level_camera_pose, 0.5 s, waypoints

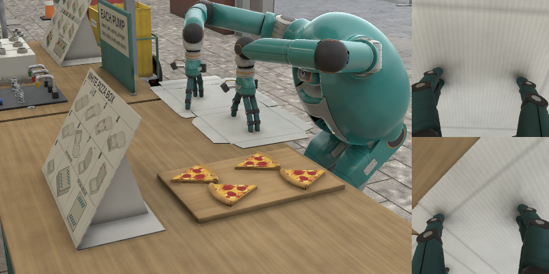R -46 629 1935, -1 100 -1, 23 1 97, 126, tips 0 -76 146, 12 74 147, -12 74 147. L 120 631 1725, -1 100 -1, -38 0 93, 126, tips 0 76 145, 12 -74 146, -12 -75 146. Base. Camera 647, 0 37 93, 100 0 0
R489657734499600499523501597126t500500500i500500500m500500500 L530658681499600499462500593126t500500500i500500500m500500500 B500500500

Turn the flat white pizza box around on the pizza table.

R483659735499600499536501593126t500501499i500499500m500499500 L517659677499600500475500597118t500500501i500501501m500503502
